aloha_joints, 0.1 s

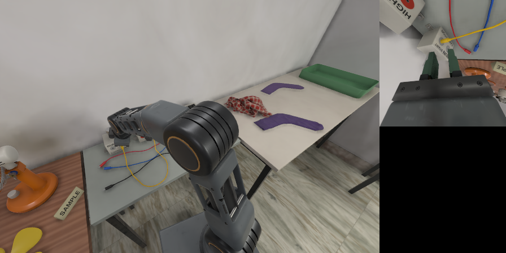R joints -29 16 103 -1 30 -49, 522 257 113, 45 24 -86, -89 23 -40, 24. Torso joints 336. Base. Camera 17 137 589, 68 -26 -68, -36 -93 0
[-0.511, 0.284, 1.805, -0.017, 0.515, -0.864, 0.26, 0.336, 0.000, 0.000, 0.000]

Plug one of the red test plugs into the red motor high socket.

[-0.567, 0.339, 1.741, -0.002, 0.551, -1.111, 0.26, 0.336, 0.000, 0.000, 0.000]
